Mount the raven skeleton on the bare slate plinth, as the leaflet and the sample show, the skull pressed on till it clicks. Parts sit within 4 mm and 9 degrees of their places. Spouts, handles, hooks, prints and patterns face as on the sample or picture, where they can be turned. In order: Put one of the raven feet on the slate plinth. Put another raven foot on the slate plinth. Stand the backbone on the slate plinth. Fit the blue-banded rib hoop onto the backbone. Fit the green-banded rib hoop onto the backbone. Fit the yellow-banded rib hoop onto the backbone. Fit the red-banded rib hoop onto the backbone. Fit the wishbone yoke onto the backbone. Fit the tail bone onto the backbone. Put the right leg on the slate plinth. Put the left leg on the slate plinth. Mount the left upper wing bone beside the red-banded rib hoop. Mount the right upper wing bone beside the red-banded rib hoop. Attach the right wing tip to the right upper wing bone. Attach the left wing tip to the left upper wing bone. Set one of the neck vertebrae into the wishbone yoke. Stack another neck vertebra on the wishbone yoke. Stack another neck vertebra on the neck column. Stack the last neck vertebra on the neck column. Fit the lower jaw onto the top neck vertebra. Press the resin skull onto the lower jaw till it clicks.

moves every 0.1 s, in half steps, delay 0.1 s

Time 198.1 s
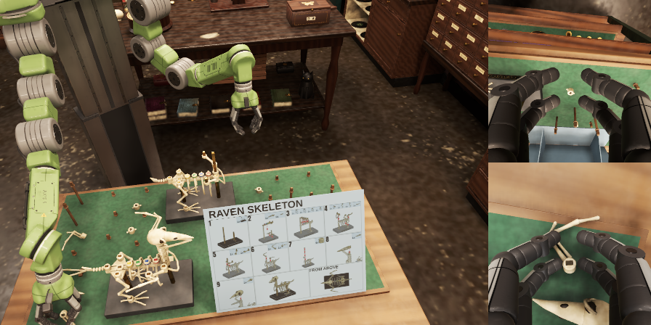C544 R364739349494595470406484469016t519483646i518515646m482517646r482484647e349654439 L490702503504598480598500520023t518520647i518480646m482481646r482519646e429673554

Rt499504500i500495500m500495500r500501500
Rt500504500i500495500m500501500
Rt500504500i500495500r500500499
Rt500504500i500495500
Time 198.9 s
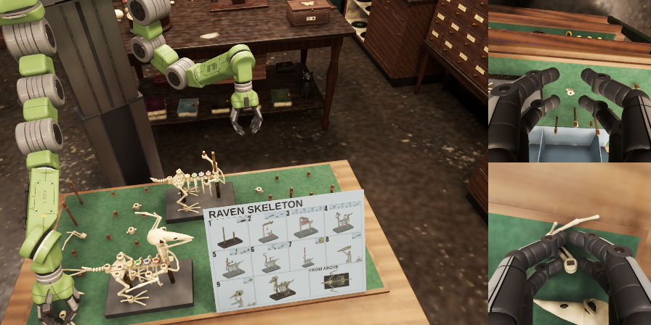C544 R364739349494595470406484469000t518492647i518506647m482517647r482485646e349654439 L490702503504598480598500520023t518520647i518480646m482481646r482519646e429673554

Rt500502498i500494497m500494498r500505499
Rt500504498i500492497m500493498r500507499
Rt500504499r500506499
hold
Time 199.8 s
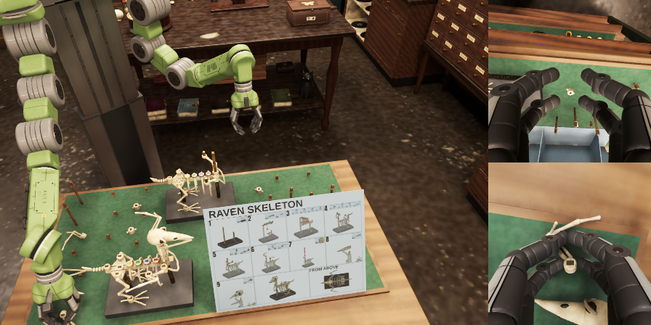C544 R365739349494595470406484469000t518493647i518505647m482515646r482486647e349654439 L490702503504598480598500520023t518520647i518480646m482481646r482519646e429673554

R500498504
Ri500495498
hold
Ri500495498
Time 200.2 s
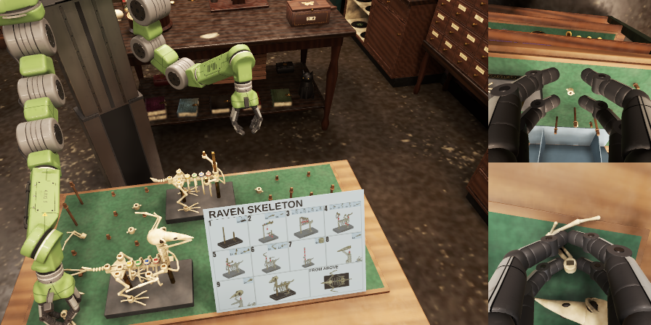C544 R365739350494595470406484469000t518492646i518505646m482515646r482486647e349654439 L490702503504598480598500520023t518520647i518480646m482481646r482519646e429673554

R499494506
R499488506
R498480504
R499470503t500503499
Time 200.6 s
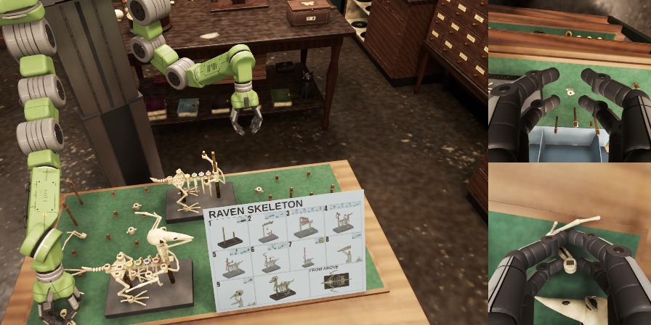C544 R365738350494595470406484469000t518492646i518505647m482515646r482486647e349654440 L490702503504598480598500520023t518520647i518480646m482481646r482519646e429673554

R500464507i500496498
R502460518494502499500t500502499e495534534
R502462534491504496500e490560560
R505468558482504494500e484586592
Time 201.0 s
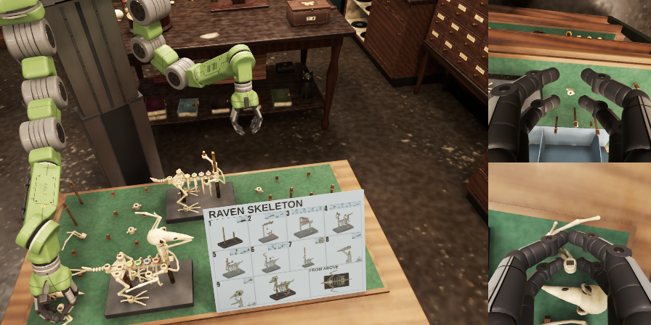C544 R365731351494594468406484470000t518492646i518505646m482515646r482486647e348656444 L490702503504598480598500520023t518520647i518480646m482481646r482519646e429673554

R510470576477504493500e481586613
R517474595471506492500e479584630
R526470599468508489500e478570636
R543474600467506488500
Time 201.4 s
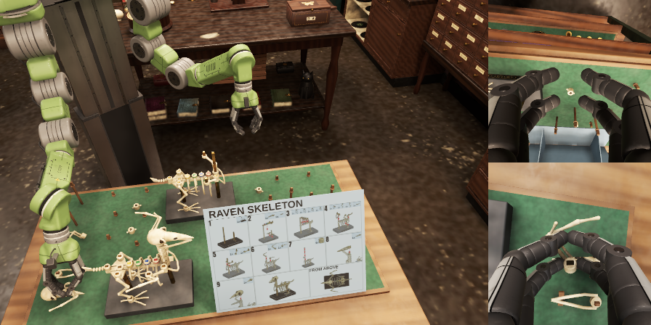C544 R368725367498588452404485476000t518492646i518505646m482515646r482486647e344673466 L490702503504598480598500520023t518520647i518480646m482481646r482519646e429673554

R555480593466506486500
R557488589467506485500
R549496590467506485500
R526504592466504483500
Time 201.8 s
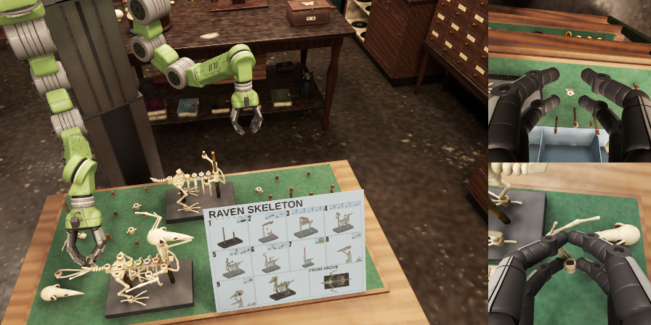C544 R378720385503574433402489483000t518492646i518505646m482515646r482486647e339684491 L491702503504598480598500520023t518520647i518480646m482481646r482519646e429673554

R504512594466502483500
R485518594466502483500
R479518588467502485500
R482520574473502486500
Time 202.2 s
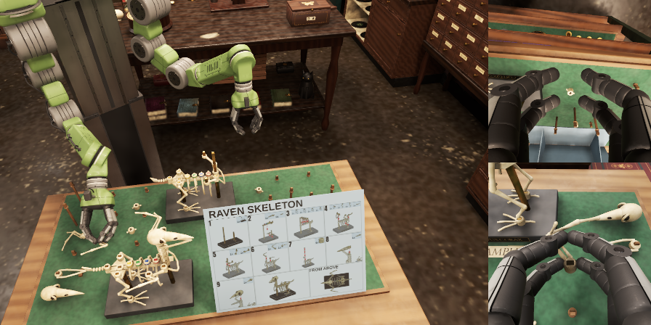C544 R379722403509556418401497487000t518492646i518505646m482515646r482486647e327688512 L491702503504598480598500520023t518520647i518480646m482481646r482519646e429673554

R488518552481500488500
R492524529490500495500
R496528512
R498522504
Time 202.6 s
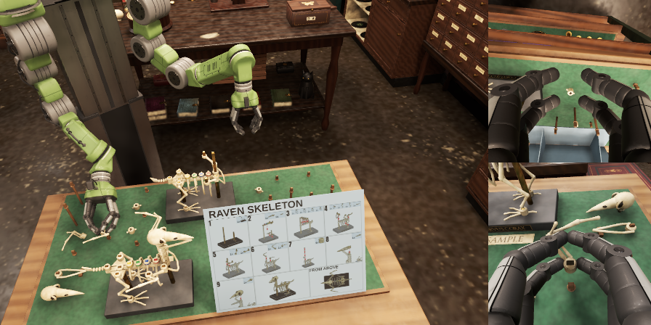C544 R377726412511546412401502488000t518492646i518505646m482515646r482486647e316689522 L490702503504598480598500520023t518520647i518480646m482481646r482519646e429673554

hold
R498498501499500498500
Rt500502498
hold
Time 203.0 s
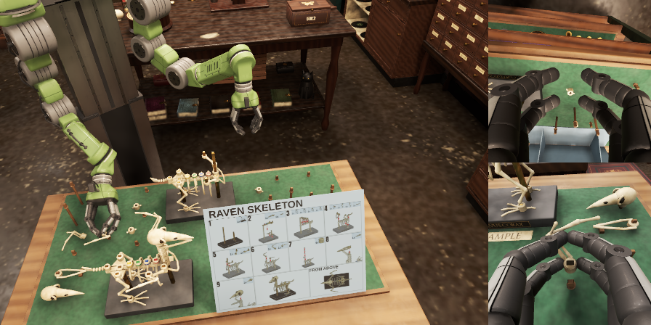C544 R377728412512545412401502488000t518492646i518505646m482515646r482486647e316689522 L491702503504598480598500520023t518520647i518480646m482481646r482519646e429673554

R499500503
hold
R499500503
R497502507
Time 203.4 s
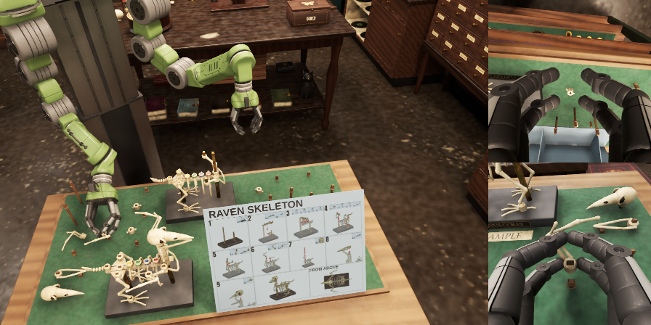C544 R377728412512545412401502488000t518492646i518505646m482515646r482486647e316689522 L491702503504598480598500520023t518520647i518480646m482481646r482519646e429673554

R497504511
R497504514
R498504513
R496506512498500501500
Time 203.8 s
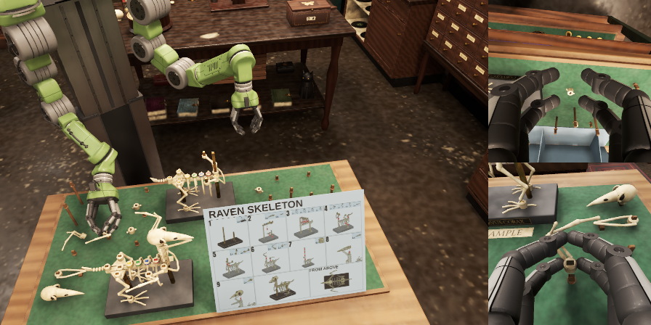C544 R376729414512545412401502488000t518492646i518505646m482515646r482486647e315689523 L491702503504598480598500520023t518520647i518480646m482481646r482519646e429673554

R497506511
R498506508
R499508506
R499510503
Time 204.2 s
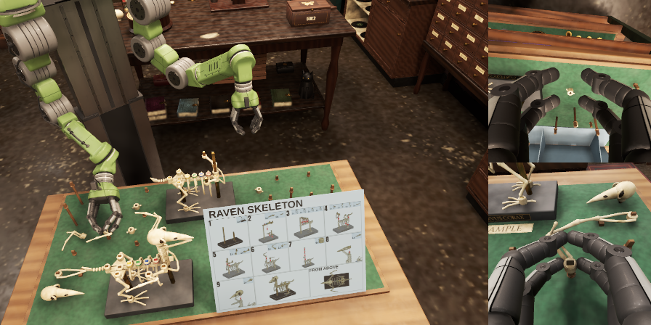C544 R376731416511545411401501488000t518492646i518505646m482515646r482486647e313689523 L491702503504598480598500520023t518520647i518480646m482481646r482519646e429673554

R498512501
R498512501
R497512502
R499510503
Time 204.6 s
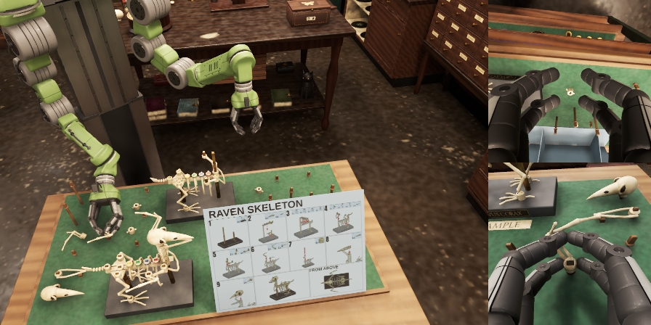C544 R376733416511545411401501488000t518492646i518505646m482515647r482486647e314689523 L491702503504598480598500520023t518520647i518480646m482481646r482519646e429673554

R498510501
R499508503
hold
hold
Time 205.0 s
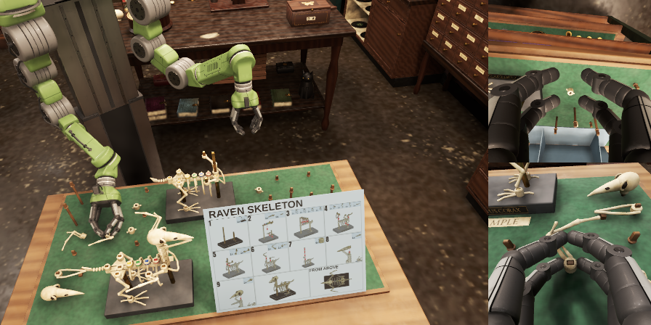C544 R376735416511545411401501488000t518492646i518505646m482515647r482486647e314690522 L491702503504598480598500520023t518520647i518480646m482481646r482519646e429673554

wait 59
Ri500497498
hold
hold
Ri500497499
hold
hold
hold
hold
hold
hold
hold
hold
hold
hold
hold
hold
hold
hold
hold
hold
hold
hold
hold
hold
hold
Ri500496499
hold
hold
hold
hold
hold
hold
hold
hold
hold
hold
hold
hold
hold
hold
hold
hold
hold
hold
hold
hold
hold
hold
Ri500497498
hold
hold
hold
hold
hold
hold
hold
R499496503i500497499m500494498
Rt500498500i500502500m500497499r500503499
Rt500491501i500511501m500501499r500498499
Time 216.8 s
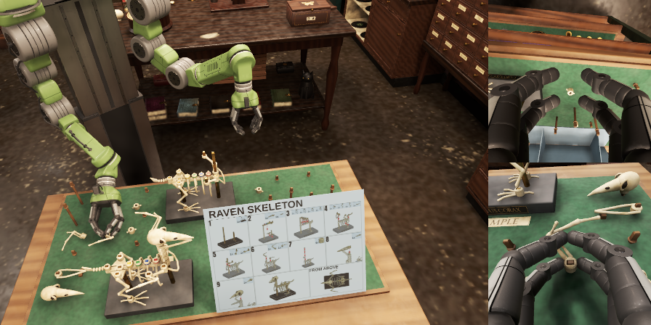C544 R376735416511545411401501488000t518492645i518505646m482515647r482486647e314690522 L491702503504598480598500520023t518520647i518480646m482481646r482519646e429673554

R499498503t500487501i500517501m500504500r500494500
Rm500504500
Rm500504500
R499496503t500499500i500503500m500502500r500498500
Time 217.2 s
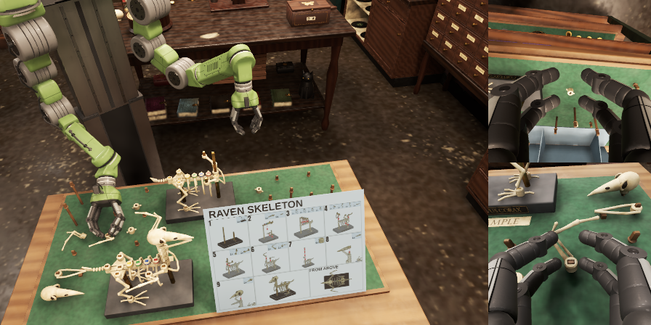C544 R376735416511545411401501488025t518479646i518520647m482519647r482481647e314690522 L491702503504598480598500520023t518520647i518480646m482481646r482519646e429673554

R498484501
R498468501i500499500
R500462500504500500500t500501500
R502466499510500501500
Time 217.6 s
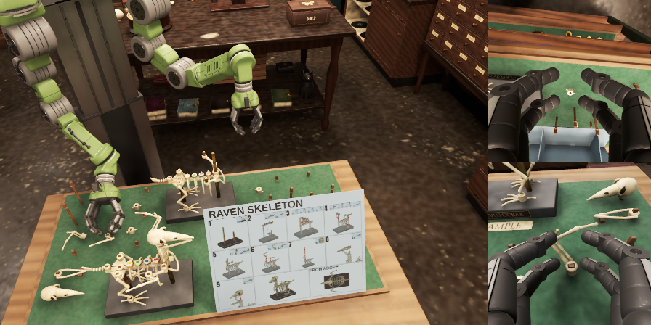C544 R377731416512545411401501488026t518479647i518521647m482520647r482480647e313689523 L491702503504598480598500520023t518520647i518480646m482481646r482519646e429673554

R504472495519500505500t500501500i500499500
R507476496529500505500
R510478494535498507500
R512478493539498506500
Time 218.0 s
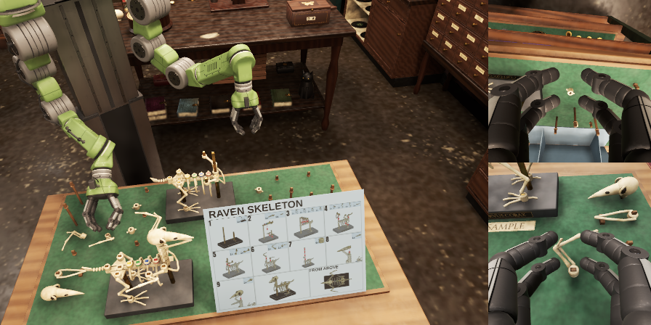C544 R378726416510559420401501488024t518480646i518520647m482520647r482480647e316687521 L491702503504598480598500520023t518520647i518480646m482481646r482519646e429673554

R512478493540498508500
R511476495540500508500
R509480495540500508500
R507484496539498506500
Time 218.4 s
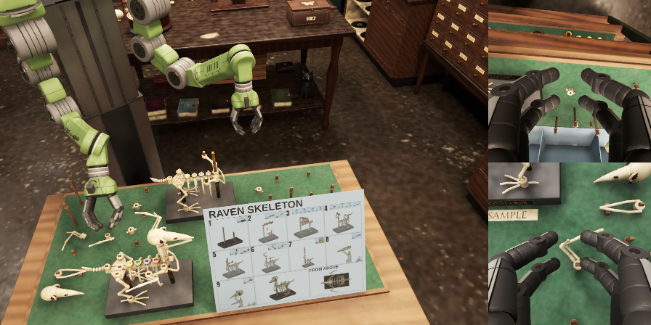C544 R380722415507579438401498487024t518480646i518520647m482520647r482480647e326685513 L491702503504598480598500520023t518520647i518480646m482481646r482519646e429673554

R503490498539498506500
R501496502540498508500
R496502505542500507500
R493508507541500505500
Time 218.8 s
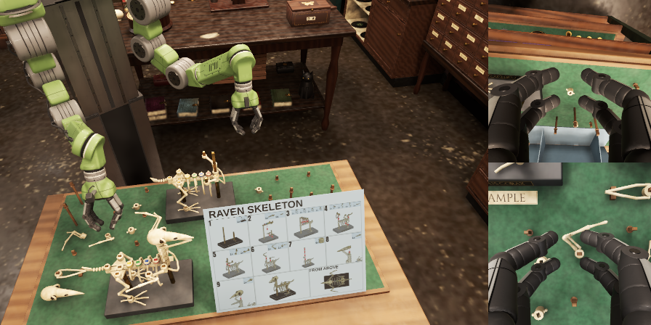C544 R381722415503593463401497485024t518480646i518520647m482520647r482480647e335681501 L491702503504598480598500520023t518520647i518480646m482481646r482519646e429673554

R487518510539498506500
R485524514539498506500
R483526515539498506500
R485526514539498506500
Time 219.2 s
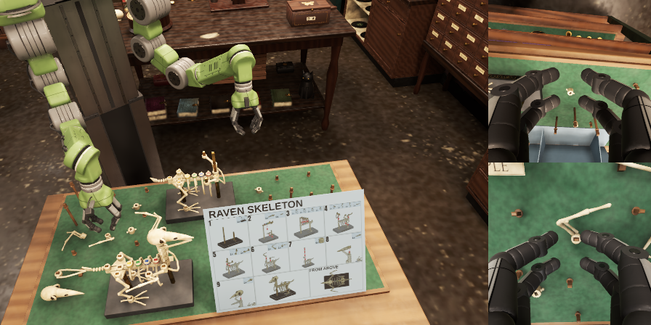C544 R379726418499599490401497483024t518480646i518520647m482520647r482480647e340677491 L491702503504598480598500520023t518520647i518480646m482481646r482519646e429673554

R487526513536498506500
R486524511531500504500
R489520509523500502500
R493516507514500500500
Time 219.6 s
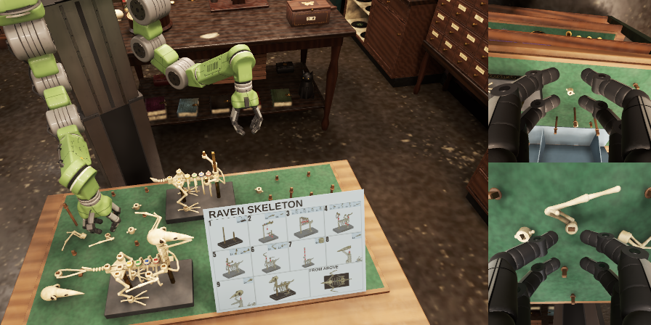C544 R376731420495599514402498482024t518480646i518520647m482520647r482480647e344672481 L491702503504598480598500520023t518520647i518480646m482481646r482519646e429673554

hold
R498502504
hold
hold
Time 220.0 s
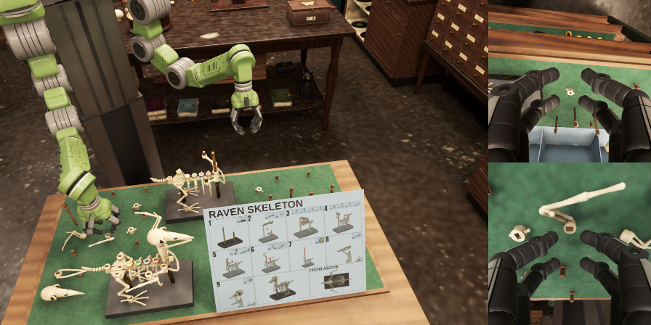C544 R375733421495598518402498482024t518480646i518520647m482520647r482480647e344672479 L490702503504598480598500520023t518520647i518480646m482481646r482519646e429673554

hold
hold
R499500498
hold
hold
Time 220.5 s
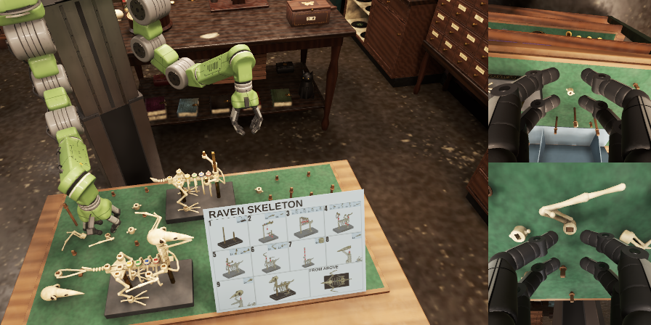C544 R376733421495598518402498482024t518480646i518520647m482520647r482480647e344672479 L491702503504598480598500520023t518520647i518480646m482481646r482519646e429673554

R498500501
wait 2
R499510503499500503500
R499520503500500504500
R498524501
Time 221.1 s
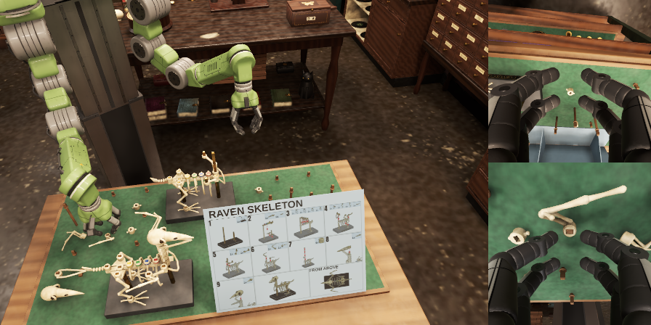C544 R376734421494598518402497482024t518480646i518520647m482520647r482480647e344672479 L491702503504598480598500520023t518520647i518480646m482481646r482519646e429673554

R500520500
R498512501
hold
hold
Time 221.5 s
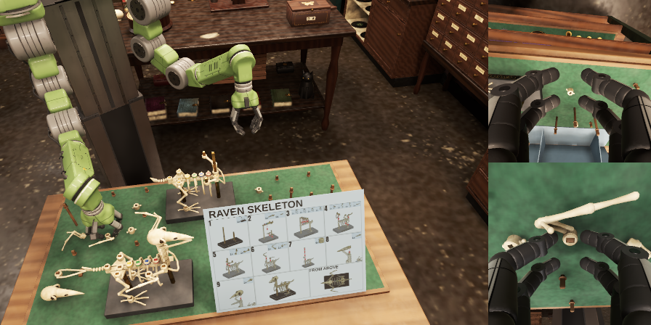C544 R376738421493598518402496482024t518480646i518520647m482520647r482480647e345674478 L491702503504598480598500520023t518520647i518480646m482481646r482519646e429673554

Rt500502500i500497500m500497500r500503500
Rt500505500i500495500m500495500r500505500
Ri500495500m500495500r500505500
R498500501t500505500i500494500m500495500r500506500
Rt500505500i500494500m500495500r500506500
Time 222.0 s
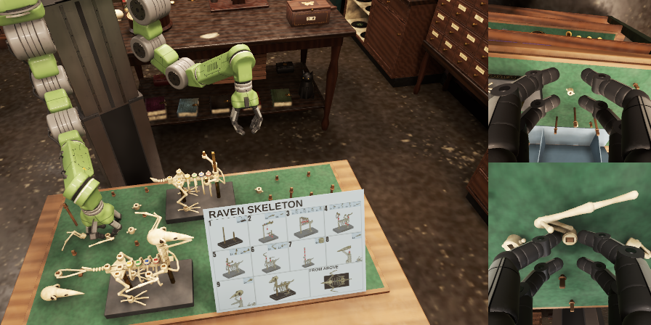C544 R376738421493598518402497482016t518484646i518516647m482516647r482484647e345674478 L491702503504598480598500520023t518520647i518480646m482481646r482519646e429673554

Rt500502500i500500499m500495500r500506500
Rt500499500i500500499m500495500r500506500
Rm500495500r500506500
Rm500495500r500506500
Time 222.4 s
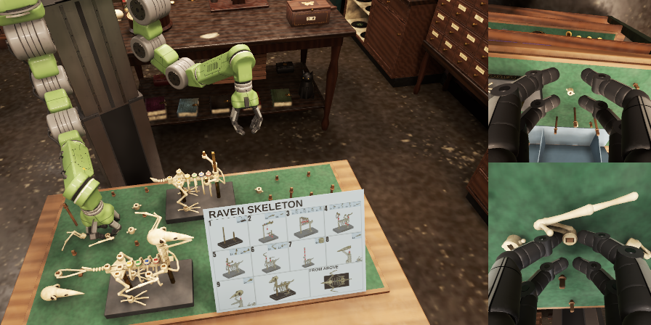C544 R376738421493598518402497482015t518485647i518516647m482510647r482491647e345674478 L491702503504598480598500520023t518520647i518480646m482481646r482519646e429673554

Rm500495500
Rt500509497i500488496m500490495r500510495
Rt500516493i500478490m500480488r500520488
R499498503t500521489i500471484m500473482r500528481
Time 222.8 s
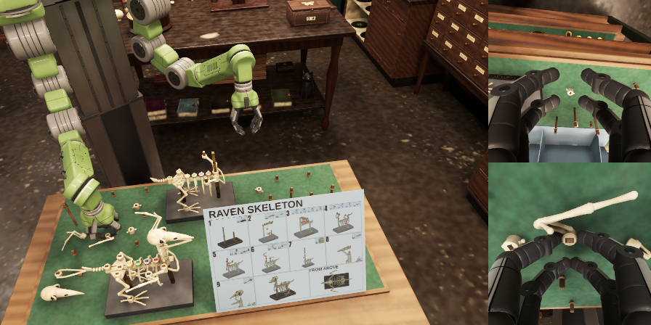C544 R375738421493598518402497482012t518486647i518514646m482507647r482495647e345674478 L491702503504598480598500520023t518520647i518480646m482481646r482519646e429673554

R499492503t500520490i500472485m500474484r500526483
R499484503i500471485m500474484r500526483
R498476501
R498470501
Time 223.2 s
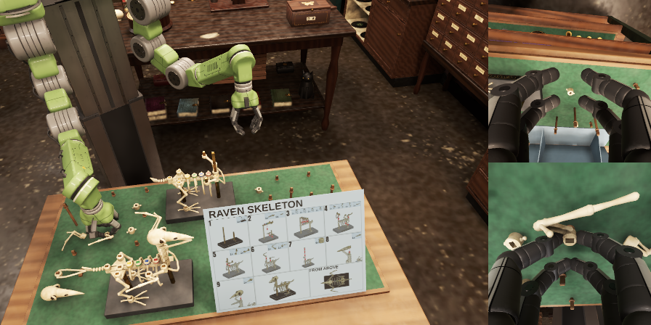C544 R376736421493598518402497482010t518487646i518514646m482506645r482496646e345673478 L491702503504598480598500520023t518520647i518480646m482481646r482519646e429673554

R502466503
R512462504
R535456511
R561450519497500499500
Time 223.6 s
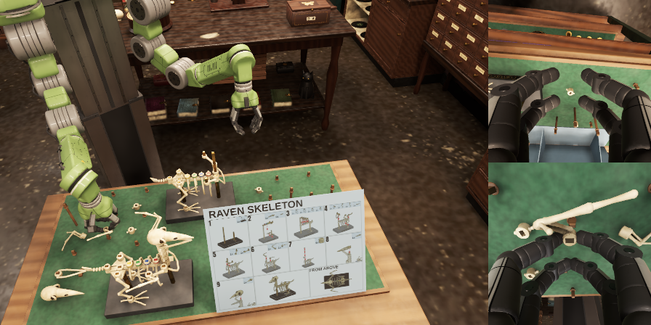C544 R377729421493598518402497482010t518487646i518514646m482506645r482496646e345670478 L490702503504598480598500520023t518520647i518480646m482481646r482519646e429673554

R580444526
R588440528499500498500
R593438529
R591438529499500498500e545460489
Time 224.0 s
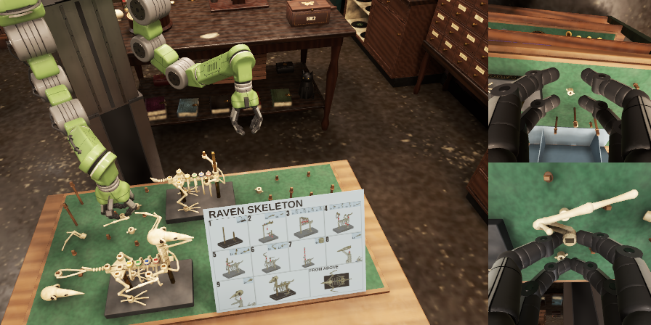C544 R394718426494598517402497482010t518487646i518514646m482506645r482496646e351665478 L491702503504598480598500520023t518520647i518480646m482481646r482519646e429673554

R591438529498500497500
R592440528
R592446528
R594446527498500497500
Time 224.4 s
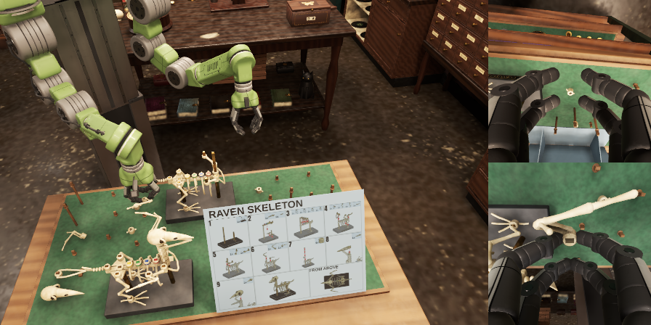C544 R413706432494599516402497482010t518487646i518514646m482506645r482496646e361658476 L491702503504598480598500520023t518520647i518480646m482481646r482519646e429672555

R596448525
R598452526
R600454525
R600458525500500496500
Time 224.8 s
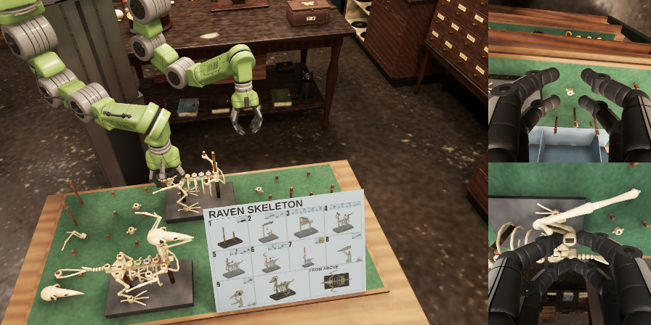C544 R434696437495599515402498481010t518487646i518514646m482506645r482496646e374650474 L491702503504598480598500520023t518520647i518480646m482481646r482519646e429672555

R599460523
R593462520498500497500
R576470516
R555484513498500497500
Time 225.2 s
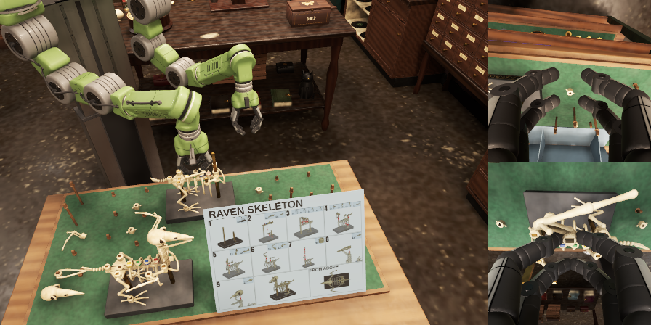C544 R454688441496599514402499481010t518487646i518514646m482506645r482496646e389641472 L491702503504598480598500520023t518520647i518480646m482481646r482519646e429672555

R528504506
R508518502
R497518499
hold
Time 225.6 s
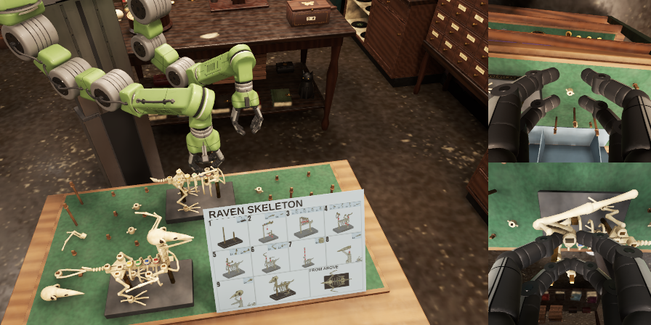C544 R460690443497599514402499481010t518487646i518514646m482506645r482496646e395638472 L491702503504598480598500520023t518520647i518480646m482481646r482519646e429672555

hold
hold
R497498502
hold
R494498501
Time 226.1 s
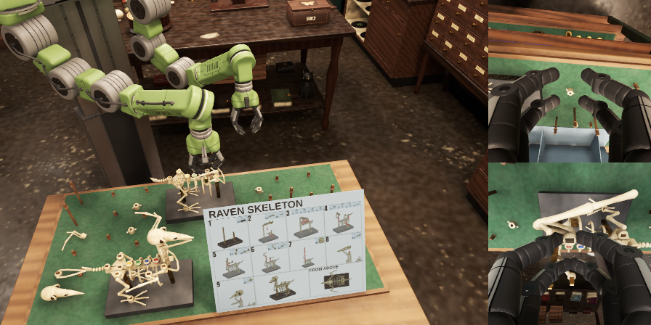C544 R460690443497599514402500481010t518487646i518514646m482506645r482496646e395639472 L491702503504598480598500520023t518520647i518480646m482481646r482519646e429672555

R492498503
hold
hold
hold
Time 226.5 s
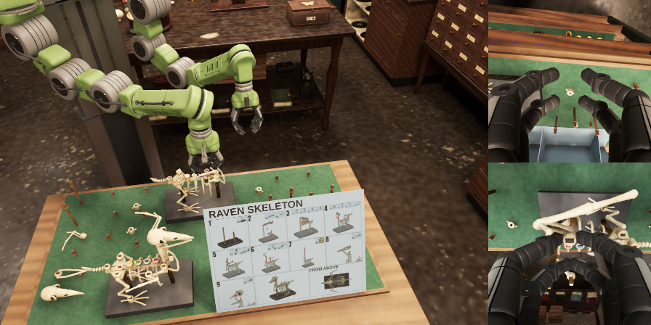C544 R459690443497599514402500481010t518487646i518514646m482506645r482496646e394640472 L491702503504598480598500520023t518520647i518480646m482481646r482519646e429672555

hold
R494502499
R492506498498500501500
R491508496497500502500
R491508496
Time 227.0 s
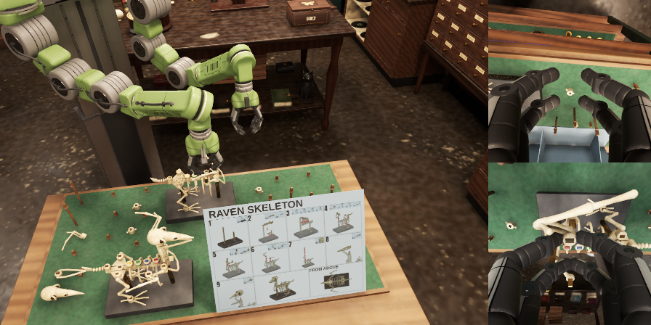C544 R459691442497599513402499481010t518487646i518514646m482506645r482496646e394640472 L491702503504598480598500520023t518520647i518480646m482481646r482519646e429672555

R491508496498498501500
R493510497
R494510499
R496510500
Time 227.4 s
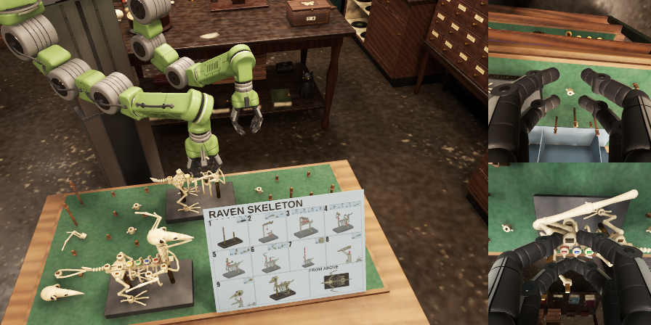C544 R458693441496599512402498480010t518487646i518514646m482506645r482496646e394641472 L491702503504598480598500520023t518520647i518480646m482481646r482519646e429672555

R494508499502500499500
R493506497505500497500
R492506495508500497500
R492508495510500496500
